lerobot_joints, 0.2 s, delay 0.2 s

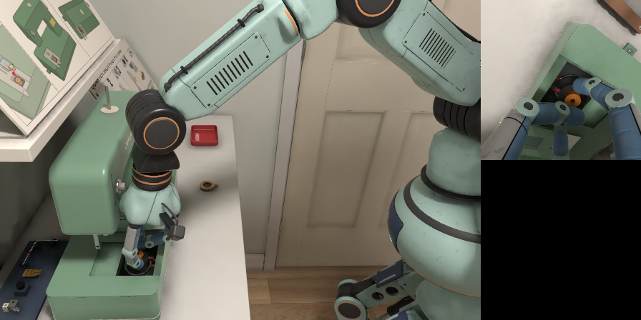R joints -36 44 75 -9 47 19, 500 367 88, 11 5 -99, 92 37 12, 30, tips 0 19 122, 21 12 149, -22 12 149. Torso joints 260. Base. Camera 226 793 576, 22 -83 -52, -96 -29 5
{"j1.pos": -35.8, "j2.pos": 43.7, "j3.pos": 75.5, "j4.pos": -8.7, "j5.pos": 47.4, "j6.pos": 18.8, "grip.pos": 21, "thumb_x.pos": 0.0, "thumb_y.pos": 19.2, "thumb_z.pos": 122.0, "index_x.pos": 21.4, "index_y.pos": 12.3, "index_z.pos": 149.4, "middle_x.pos": -21.7, "middle_y.pos": 12.0, "middle_z.pos": 149.5, "t1.pos": 260.1, "forward.pos": 0.0, "left.pos": 0.0, "turn_left.pos": 0.0}

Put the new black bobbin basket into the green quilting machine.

{"j1.pos": -35.8, "j2.pos": 44.5, "j3.pos": 75.7, "j4.pos": -8.8, "j5.pos": 46.4, "j6.pos": 18.9, "grip.pos": 11, "thumb_x.pos": 0.0, "thumb_y.pos": 19.1, "thumb_z.pos": 122.0, "index_x.pos": 17.3, "index_y.pos": 11.8, "index_z.pos": 148.3, "middle_x.pos": -18.0, "middle_y.pos": 10.8, "middle_z.pos": 148.5, "t1.pos": 260.1, "forward.pos": -0.2, "left.pos": 0.1, "turn_left.pos": 0.0}
